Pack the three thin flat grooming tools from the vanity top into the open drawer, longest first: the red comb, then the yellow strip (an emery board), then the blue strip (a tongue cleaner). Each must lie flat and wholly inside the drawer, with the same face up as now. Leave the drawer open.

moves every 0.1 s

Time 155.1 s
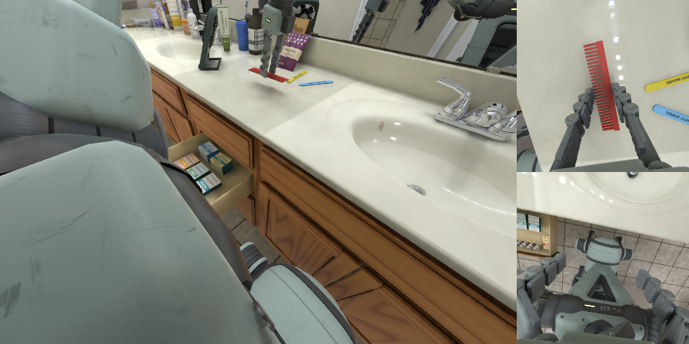C549 R540499283500600500567500426116e585453212 L506552414485598515569499572032e452478346 E548549

L454494473499503500500
L453499472499502501500
L454500473499502501500
L454500473498503501500e449517481
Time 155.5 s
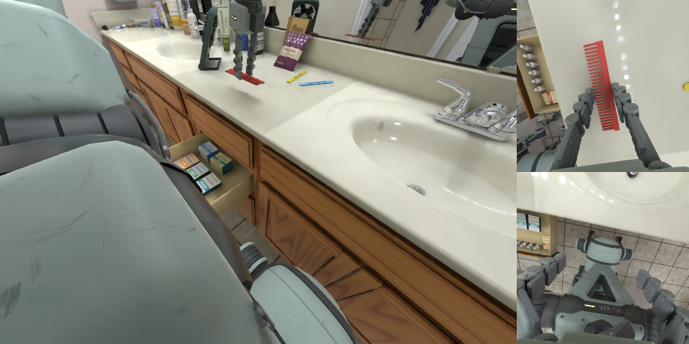C549 R540499283500600500567500426116e585453212 L486549402487598516572498569032e425482338 E548549

L455501473499503502500e456511476
L457501474499503502500e466495469
L456500474499502502500e470487462
L453499473499502501500e470489458
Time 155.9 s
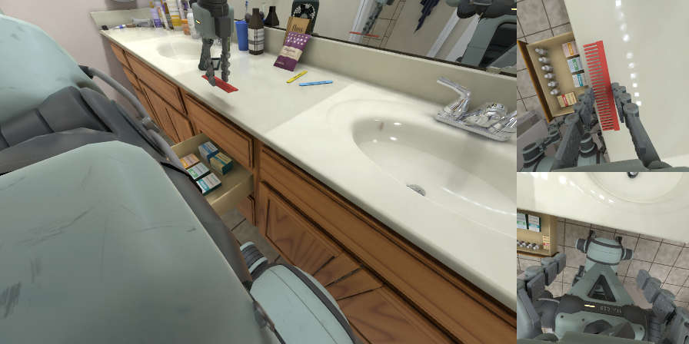C549 R540499283500600500567500426116e585453212 L467549390487598517576499565032e407483324 E548549

L452500472499503501500
L452500472499503501500
L453500472499503501500
L453501472499502501500
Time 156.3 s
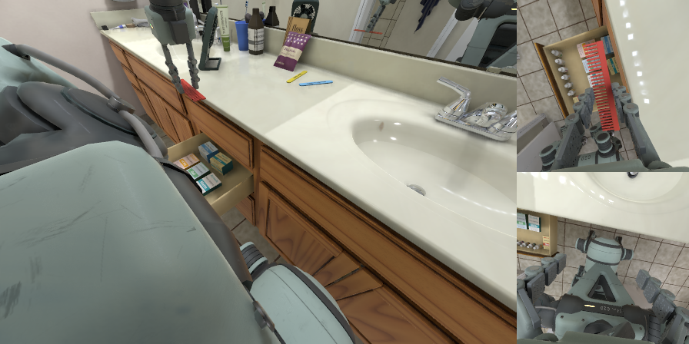C549 R540499283500600500567500426116e585453212 L444549377488598518579498561032e395480303 E548549

L453505472499502501500e481504453
L454510473499503501500e483509454
L457519475499503501500
L460527477499503501500
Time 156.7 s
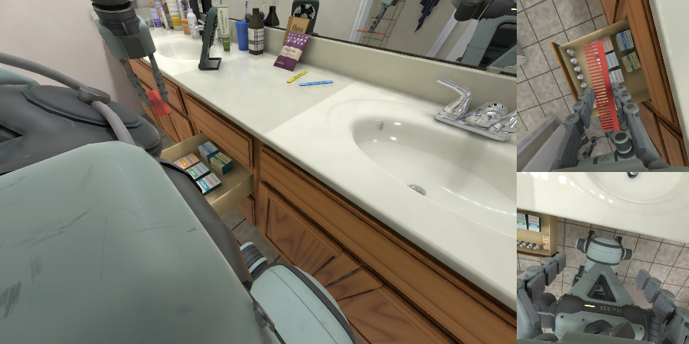C549 R540499283500600500567500426116e585453212 L425554365489598518582499557032e388483282 E548549

L466535480499503501500
L473541484499503501500
L479546488500503501500
L484549491500502500500
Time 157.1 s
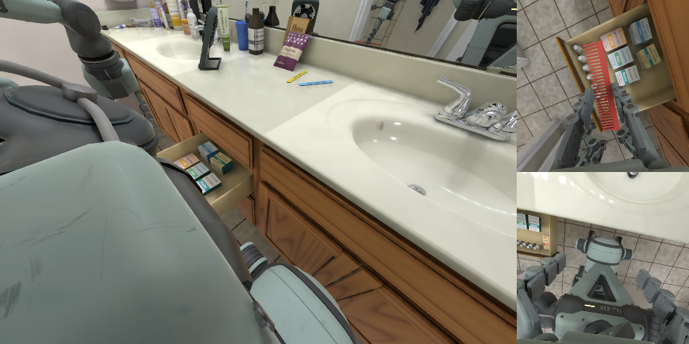C549 R540499283500600500567500426116e585453212 L412573357489598518585500553032e385488272 E548549

L490550494500502500500e494513506
L494551496500503501500e494514513
L497552498500503500500e495515518
L498552499500502500500e496516522
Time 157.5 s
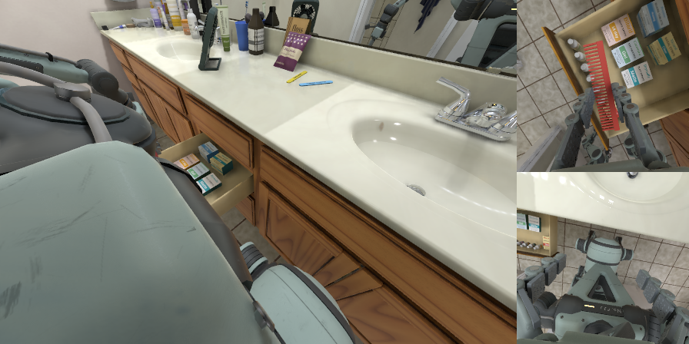C549 R540499282500600500567500426116e585453212 L409593355490598518587500550032e382494278 E548549

L499549500500502500500e497515523
L500544500e499516524
L500534500e499514519
L501523500e499511512
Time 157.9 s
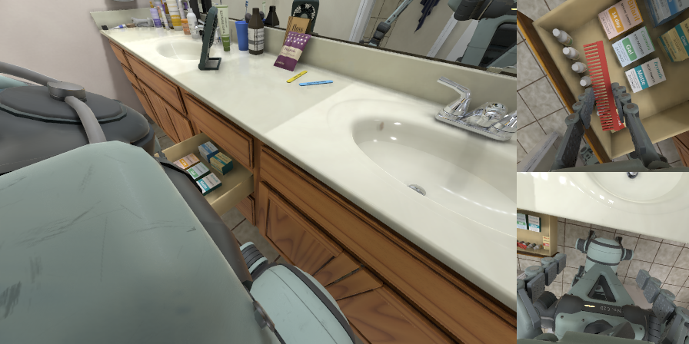C549 R540499283500600500567500426116e585453212 L409616355490598518588500548032e381501288 E548549

L501512500
L500504500
hold
hold
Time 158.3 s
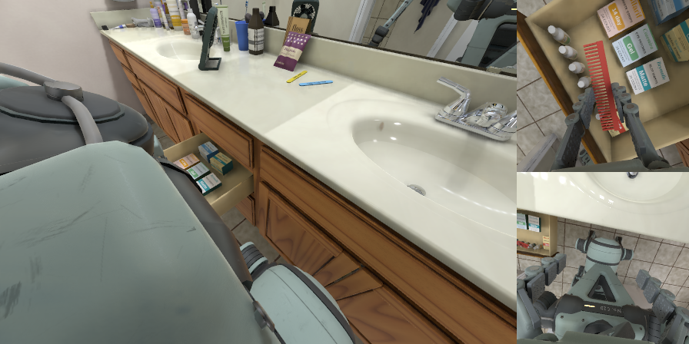C549 R540499283500600500567500426116e585453212 L409619355491598518588500548032e381503290 E548549

L500507502
L500516504
L501526507
L502534508
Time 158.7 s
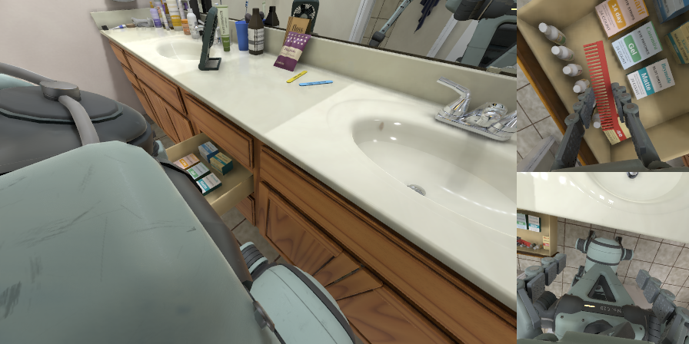C549 R540499283500600500567500426116e585453212 L409626357491598518588500548032e382506295 E548549

L501541508e505523528
L501544507e507525529
L501541504
L500536502e513516530
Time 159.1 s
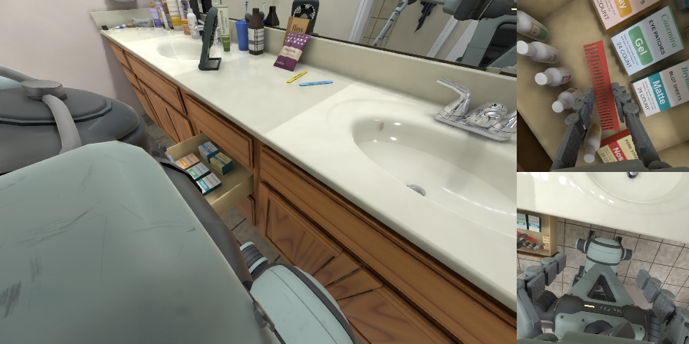C549 R540499283500600500567500426116e585453212 L409647360490598518588500548032e385516308 E548549

L500527501e514508528
L500518500500500500510e513504523
L500512499500500501508e510502517
L500509499e506503510
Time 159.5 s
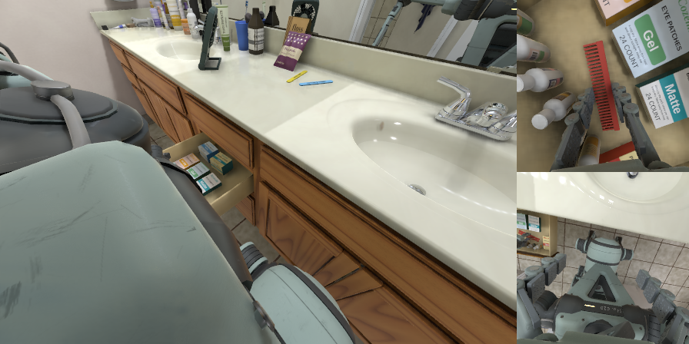C549 R540499283500600500567500426116e585453212 L409655360490598518588500548032e391519319 E548549

L500505500e503501505
Le502500503
hold
hold
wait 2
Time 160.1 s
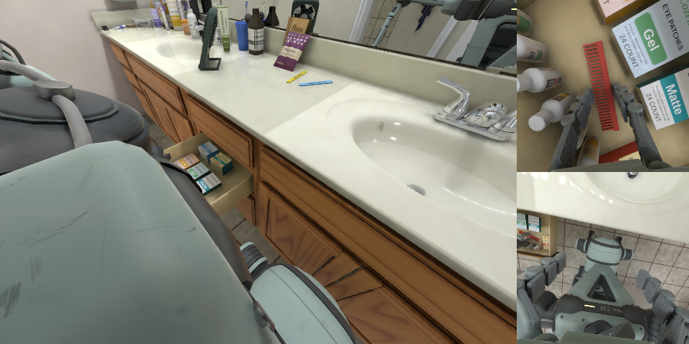C549 R540499283500600500567500426116e585453212 L409655360490598518588500548040e391519320 E548549

L500492500e498493496
L500481500e496484492
L500467500
L500456500
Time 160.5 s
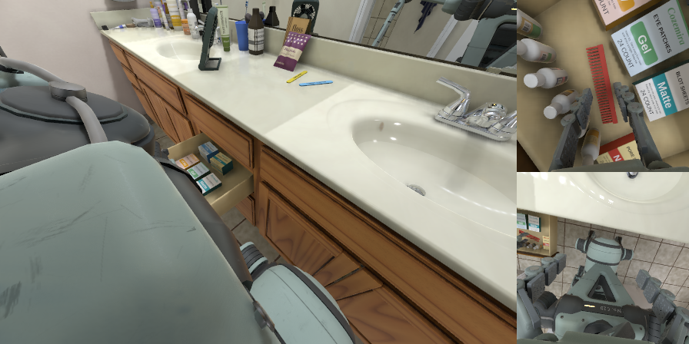C549 R540499283500600500567500426116e585453212 L410650360490598518588500548040e390513316 E548549

L499450500
L500446500
L500446500500502499500
L500446500500504499500e496472465
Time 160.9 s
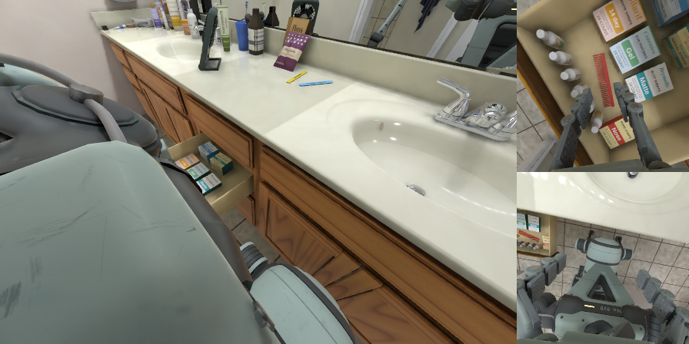C549 R540499283500600500567500426116e585453212 L409624360490598518588500547040e386499302 E548549

L500446501500506500500e498474465
L501445500500507500500e501475466
L501445500500507500500e502477467
L501446501500508500500e501484467
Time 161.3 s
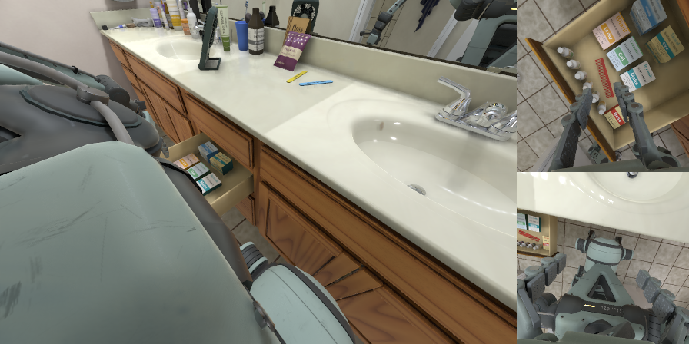C549 R540499283500600500567500426116e585453212 L410599360492598520592500538040e386487287 E548549

L502446502499509500500e498494468
L505446503499509499500
L509447505500509499500
L514448508500509500500e498503490
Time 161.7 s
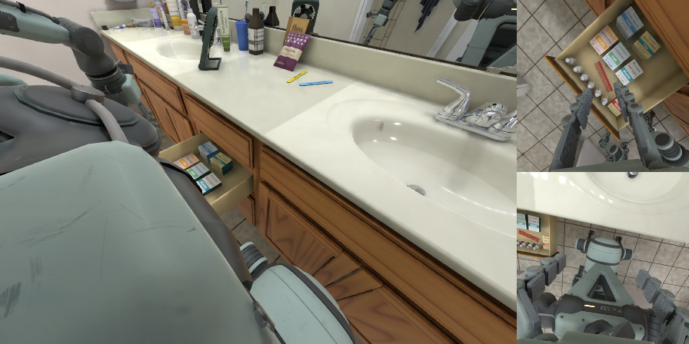C549 R540499283500600500567500426116e585453212 L411578361494598520596500527040e387484275 E548549

L519451512500509500500e491520502
L524455516500510500500e488529514
L531462519500510500500e495518528
L537468523500510499500e503505537
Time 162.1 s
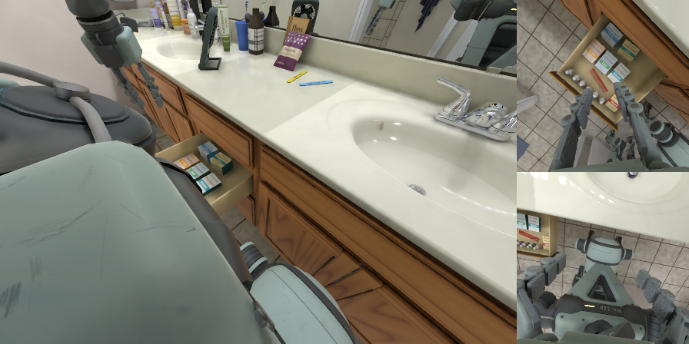C549 R540499283500600500567500426116e585453212 L421557367497598521599500513040e384492281 E548549

L541477526500510499500e508501544
L545486527500510500500e510503548
L547493528500510500500
L547498529500510499500
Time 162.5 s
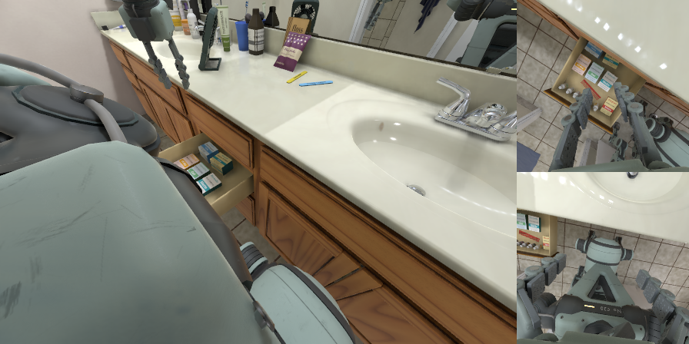C549 R540499283500600500567500426116e585453212 L442548380500598520600501496040e388493302 E548549

L547500529500510499500
L547500529501510500500
L547500528501510500500
L546500528501510499500
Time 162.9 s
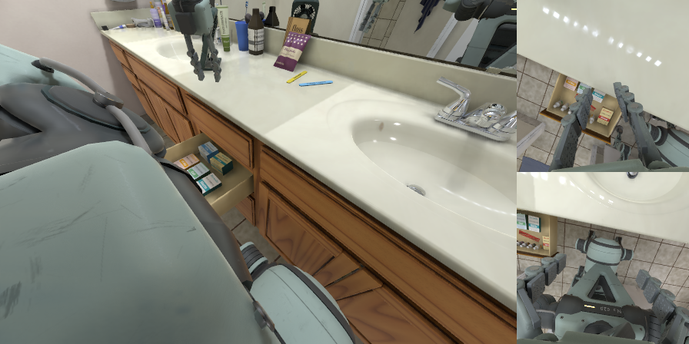C549 R540499283500600500567500426116e585453212 L460548391503598520598501482040e398503325 E548549

L540501525501509499500
L532501520501507500500
L529501518501506500500e548570538
L535501522501507499500e557548533
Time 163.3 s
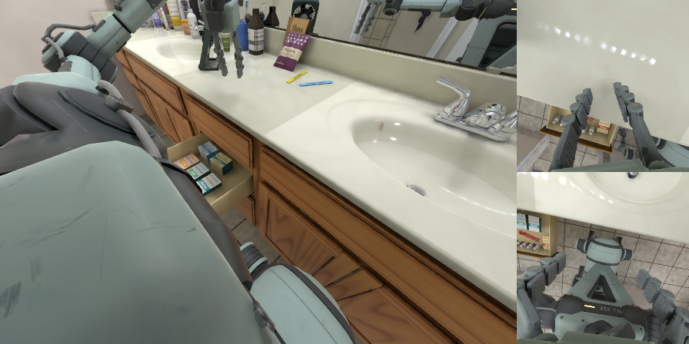C549 R540499282500600500567500426116e585454212 L476548401506598519595500470040e416530345 E548549

L544498526501508500500e557522528
L548499528501509500500e552501523
L548498529501509500500e545490517
L547498529502509500500e542483514
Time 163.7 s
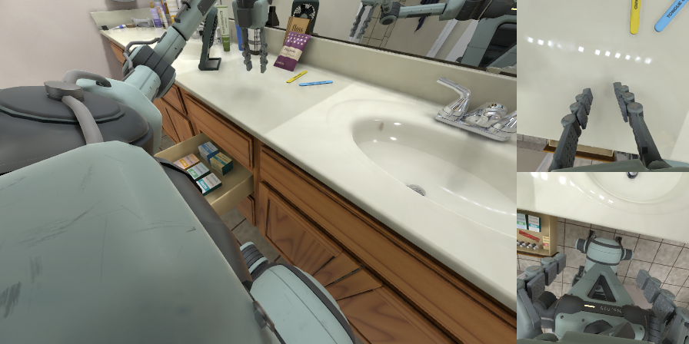C549 R540499283500600500567500426116e585453212 L495548413509598517591499458040e440534356 E548549

L547498529502509500500e545484511
L546499529502508500500e549486508
L546500529502507500500
L544501528502507499500
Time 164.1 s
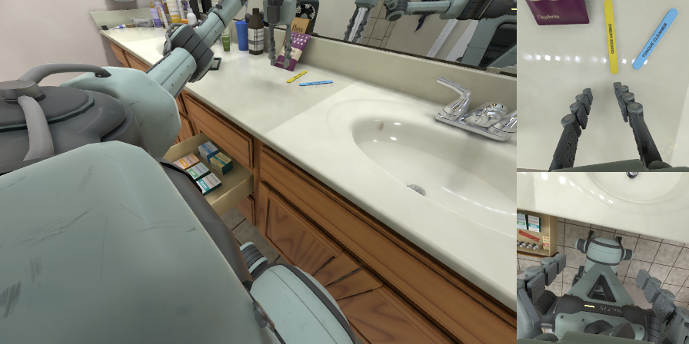C549 R540499283500600500567500426116e585453212 L516548426511598516585499447040e464527360 E548549

L540502526502506499500
L530505521503504500500
L519507514503503500500
L507505508
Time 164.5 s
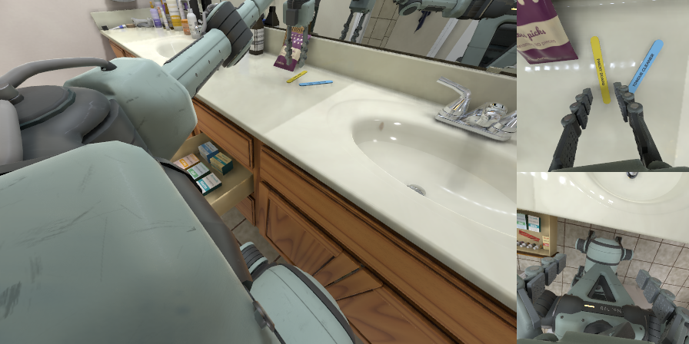C549 R540499283500600500567500426116e584453212 L533551435512598515579499439040e483519358 E548549

L501501504
hold
hold
hold
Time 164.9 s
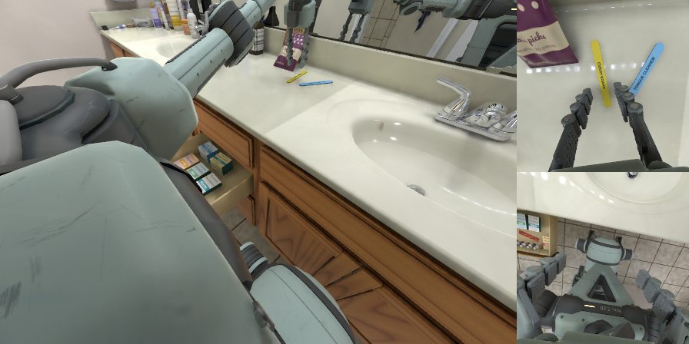C549 R540499283500600500567500426116e585453212 L533551436513598516579500439040e483519358 E548549

hold
hold
L500500501
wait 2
L499506499
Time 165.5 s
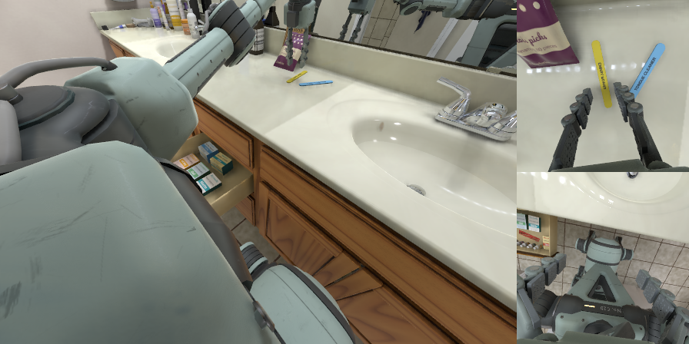C549 R540499283500600500567500426116e585453212 L533551436513598517580500439040e483519358 E548549

L498512499
L498518499
L499519499
L499516499
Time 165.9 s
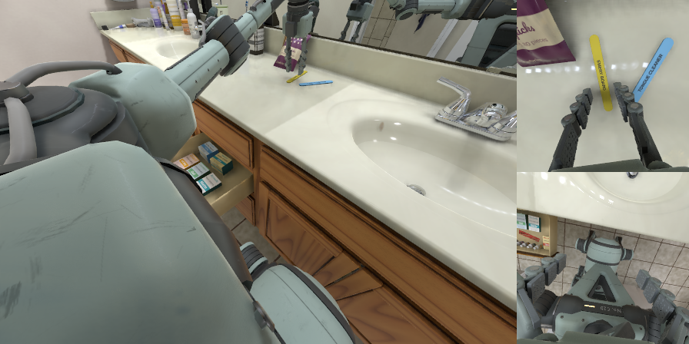C549 R540499283500600500567500426116e585453212 L533558436513598517579500439040e480525358 E548549

L499511499500500500472
L500508500
L500507500
L500504500
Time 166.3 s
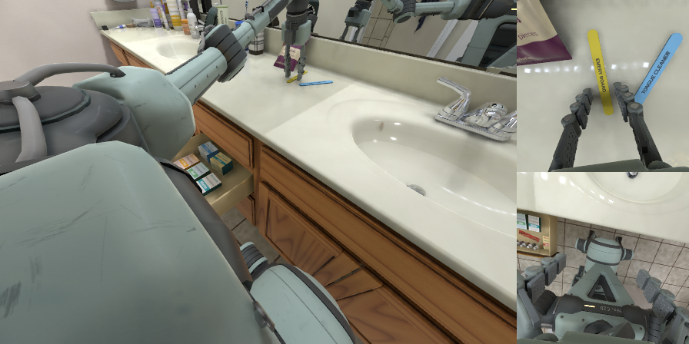C549 R540499283500600500567500426116e585453212 L532563436513598517579500439040e478528359 E548549

hold
hold
hold
L500501500
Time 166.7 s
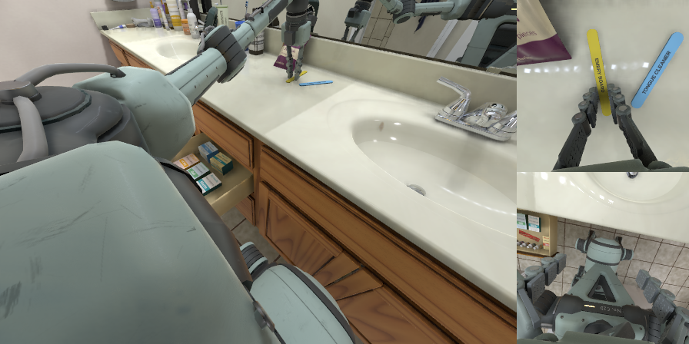C549 R540499283500600500567500426116e585453212 L532563436513598517579500439017e478528359 E548549

hold
L500501500500500500493
L500501500500500500504
hold
L500499500
L499491499
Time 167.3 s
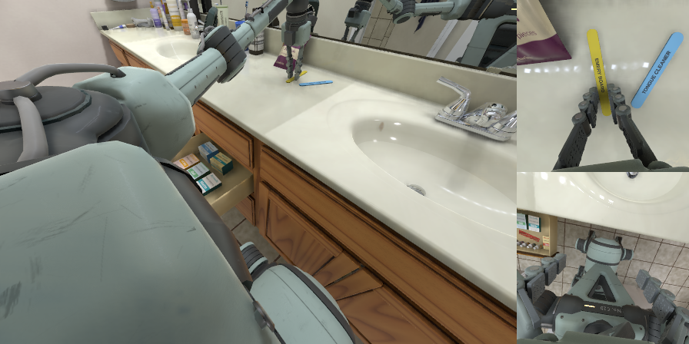C549 R540499283500600500567500426116e585453212 L532563436513598517579500439017e478528359 E548549

L497481497500501500500
L490472489500502500500
L481469481499503500500e472497503
L471476472499504500500e457505503
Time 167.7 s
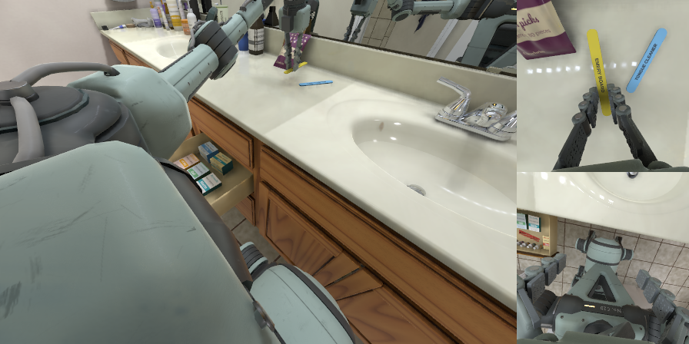C549 R540499283500600500567500426116e585453212 L528552431513598517578500437017e472526359 E548549

L465486465499504500500e448513500
L461495461499505500500e443514496
L460499461498506500500e439504491
L461500460498506500500e440497487
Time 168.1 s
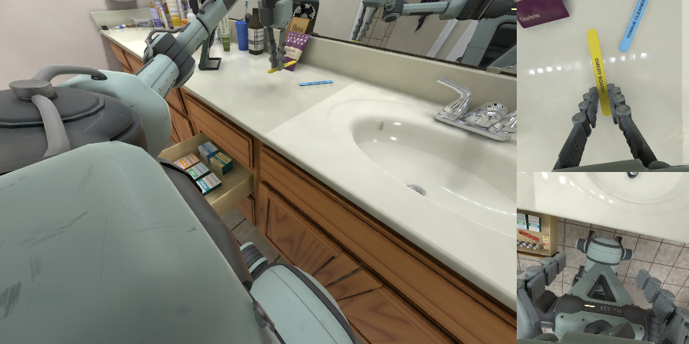C549 R540499283500600500567500426116e585453212 L512548415514597517573501432017e446530357 E548549

L461500460498505500500
L461501460498505500500
L461501461498506500500
L461500461498507500500
